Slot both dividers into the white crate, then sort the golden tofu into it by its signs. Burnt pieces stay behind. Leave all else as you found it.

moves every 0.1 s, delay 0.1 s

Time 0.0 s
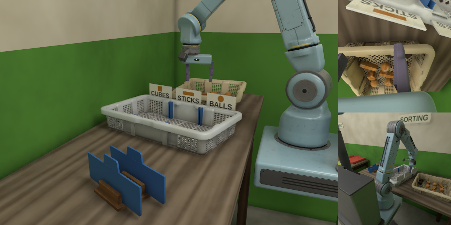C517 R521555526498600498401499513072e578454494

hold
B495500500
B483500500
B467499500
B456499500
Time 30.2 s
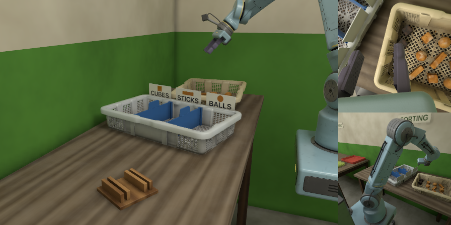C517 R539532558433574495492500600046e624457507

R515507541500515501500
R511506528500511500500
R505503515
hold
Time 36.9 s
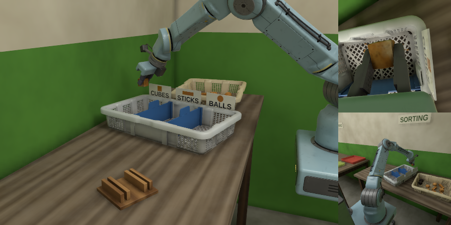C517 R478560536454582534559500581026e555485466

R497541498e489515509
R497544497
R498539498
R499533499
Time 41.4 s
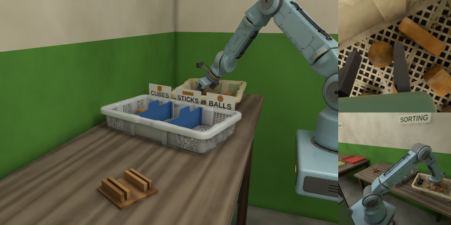C517 R537586597447578533553500585049e597486534

R499510498e506507509
R498503497500500500484
R497500496
hold
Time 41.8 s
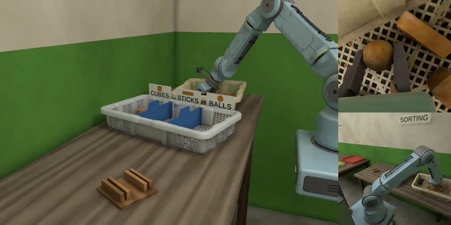C517 R536590597447578533553500585034e600489539

R500500499
hold
hold
hold
R499489500e498493493
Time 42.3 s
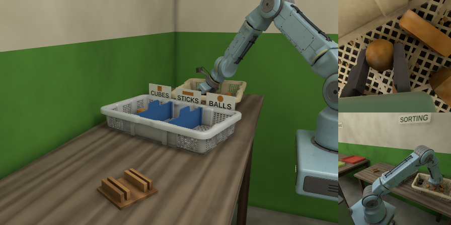C517 R536590596447578533553500585034e599489538

R499476500e493484483
R500462498
R500453495
R499448487
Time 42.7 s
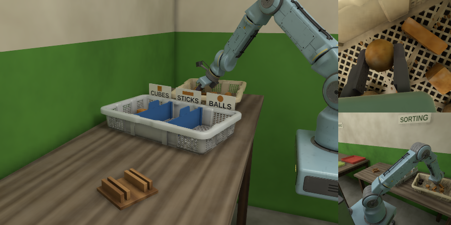C517 R536581596447578533553500585034e597483532

R498449478
R498456466
R498466455500499499500
R496478447499498499500
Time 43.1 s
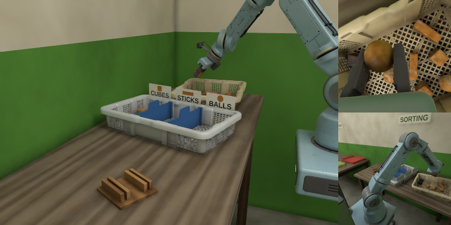C517 R535559586447578533553500585034e595469514

R496488443499496498500
R496496441499494498500
R496499439499491499500
R496501439500490499500
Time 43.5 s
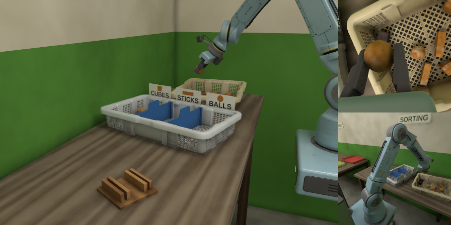C517 R534552562446579530548500588034e600459498

R496501441500491499500
R496501440499493498500
R496501441
R496503441499503499500
